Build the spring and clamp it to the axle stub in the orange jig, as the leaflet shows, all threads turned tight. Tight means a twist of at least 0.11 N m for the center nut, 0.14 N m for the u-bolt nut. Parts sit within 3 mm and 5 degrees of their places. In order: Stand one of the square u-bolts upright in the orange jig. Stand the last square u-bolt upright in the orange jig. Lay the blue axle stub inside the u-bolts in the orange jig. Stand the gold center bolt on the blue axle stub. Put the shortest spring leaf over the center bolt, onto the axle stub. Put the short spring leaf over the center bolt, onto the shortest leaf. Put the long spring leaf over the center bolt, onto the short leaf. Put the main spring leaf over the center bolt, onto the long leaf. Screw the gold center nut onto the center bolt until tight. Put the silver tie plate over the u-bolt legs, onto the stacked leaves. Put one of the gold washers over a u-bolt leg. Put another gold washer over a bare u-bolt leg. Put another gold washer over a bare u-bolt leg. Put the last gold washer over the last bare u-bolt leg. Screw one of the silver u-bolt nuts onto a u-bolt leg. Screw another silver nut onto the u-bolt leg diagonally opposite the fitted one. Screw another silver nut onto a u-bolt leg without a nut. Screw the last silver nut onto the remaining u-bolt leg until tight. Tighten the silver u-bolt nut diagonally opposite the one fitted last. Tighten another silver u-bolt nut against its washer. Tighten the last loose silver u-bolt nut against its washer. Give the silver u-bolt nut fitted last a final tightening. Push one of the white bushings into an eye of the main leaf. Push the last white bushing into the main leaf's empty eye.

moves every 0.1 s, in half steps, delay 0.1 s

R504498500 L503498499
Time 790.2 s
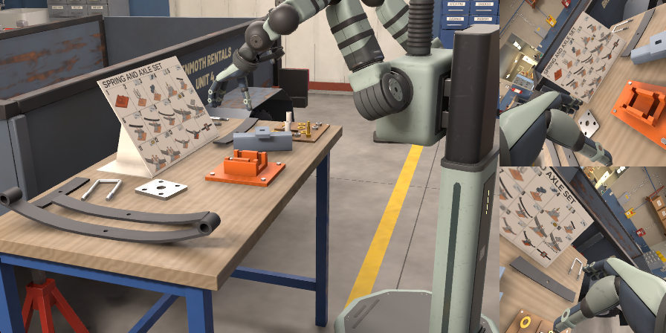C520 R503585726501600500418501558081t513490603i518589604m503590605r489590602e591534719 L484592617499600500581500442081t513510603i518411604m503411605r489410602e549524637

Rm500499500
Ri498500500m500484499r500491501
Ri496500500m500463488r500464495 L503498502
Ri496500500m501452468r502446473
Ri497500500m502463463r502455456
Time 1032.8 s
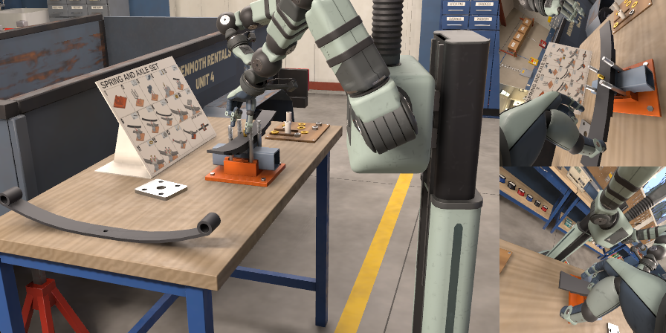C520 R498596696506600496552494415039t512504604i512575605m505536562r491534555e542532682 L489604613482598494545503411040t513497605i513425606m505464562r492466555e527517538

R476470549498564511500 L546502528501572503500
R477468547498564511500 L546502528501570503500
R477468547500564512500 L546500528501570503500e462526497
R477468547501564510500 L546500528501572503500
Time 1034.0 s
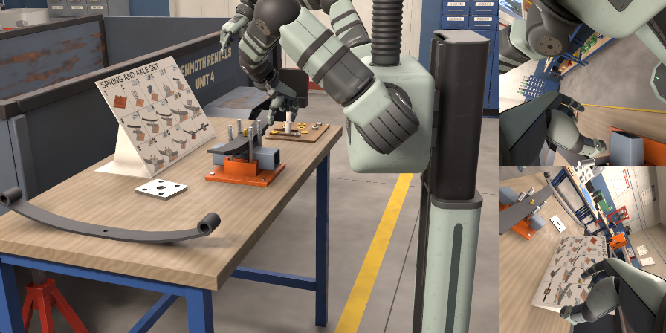C520 R481578727485599508429495430039t512504604i512575605m505536562r491534555e559537693 L516606633489597522416503445040t513497605i513425606m505464562r492466555e511531547

R497474572508546505500 L515500507502520501500
R512484574506528502500 L508500503500510500500
R519494570504514500500
R519498552502504501500
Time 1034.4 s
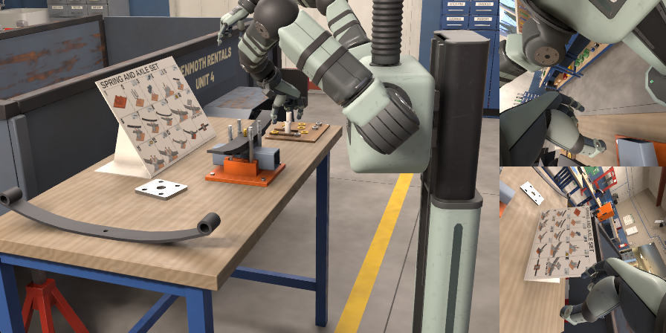C520 R480573744487598518409496458039t512504604i512575605m505536562r491534555e556538693 L519606635493597524408503461040t513497605i513425606m505464562r492466555e511533551

R517498532
R511496512
hold
R503498495
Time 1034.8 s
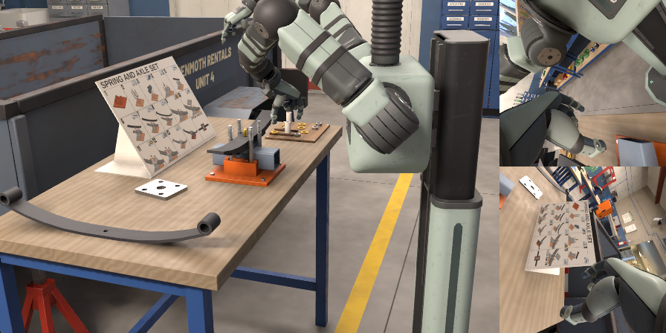C520 R482573751487597518409495459039t512504604i512575605m505536562r491534555e551543695 L519606635493597524408503461040t513497605i513425606m505464562r492466555e511533551

hold
hold
hold
hold
hold
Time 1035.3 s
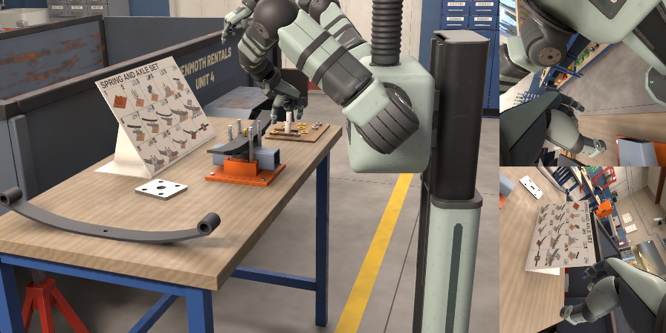C520 R482573751487597519409495459039t512504604i512575605m505536562r491534555e551543695 L519606635493597524408503461040t513497605i513425606m505464562r492466555e511533551

hold
L501500498 B501501503
B504503510
B508507522
B511510534
B515514545
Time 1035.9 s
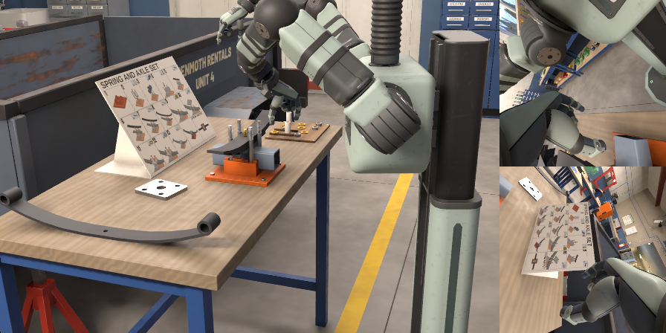C520 R476573747486597518410495456039t512504604i512575605m505536562r491534555e546543693 L516606632492597523409503458040t513497605i513425606m505464562r492466555e510533548

B518517554
B521520562
L504498498 B523522569
B525524575
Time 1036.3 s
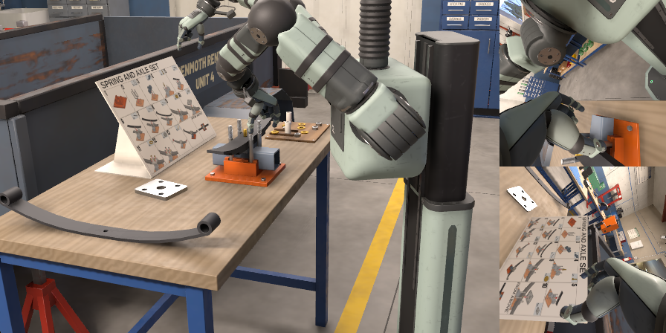C520 R448573726484597516417496445039t512504604i512575605m505536562r491534555e522543679 L503607617490597522416503447040t513497605i513425606m505464562r492466555e508533530

B526525578
B526525580
B526525580
B525525578
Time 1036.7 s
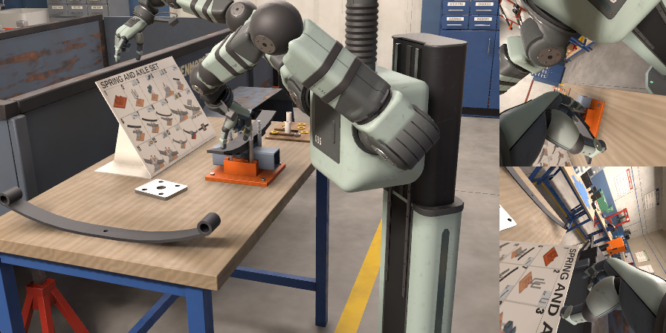C520 R408573682481597512431496427039t512504604i512575605m505536562r491534555e489543653 L485607588485597519429503429040t513497605i513425606m505464562r492466555e510533505

B524524573
B522522568
B520519561
B518516553
